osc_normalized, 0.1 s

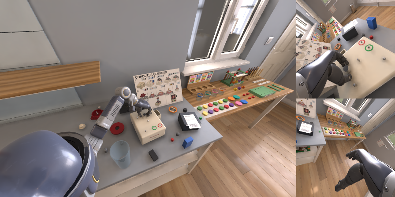R 400 -377 342, 0 0 -100, 100 0 0, 96, tips 15 -12 123, 21 106 124, 4 106 125, -13 107 122, -28 104 102. L 527 297 105, 0 0 -100, -73 69 0, 32, tips 15 -23 124, 24 -70 125, 6 -70 125, -10 -41 62, -21 -39 56. Base. Head 28 39. Camera 108 40 657, 68 37 -64, 48 -88 0

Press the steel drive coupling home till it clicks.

[0.000, 0.000, 0.000, 0.000, 0.000, 0.000, -1.00, 0.000, 0.000, 0.000, 0.000, 0.000, 0.000, 0.000, 0.000, 0.000, 0.000, 0.000, 0.000, 0.000, 0.000, 0.000, 0.001, -0.006, 0.011, 0.000, 0.000, 0.000, 0.34, 0.000, 0.000, 0.000, 0.000, 0.007, 0.000, 0.000, 0.000, 0.000, 0.000, 0.005, 0.007, 0.003, 0.005, 0.010, 0.000, 0.000, 0.000, 0.000, 0.000]
